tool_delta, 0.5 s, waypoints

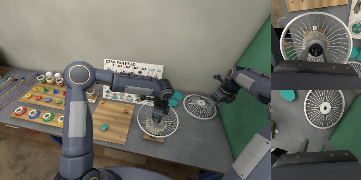R 450 540 404, 0 100 0, 95 0 31, 52. L 117 565 341, 0 100 0, 38 0 93, 47. Base. Camera 712, 0 71 70, 100 0 0

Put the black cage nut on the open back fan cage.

R500500500500500500500 L500500505500500500490 B500500500
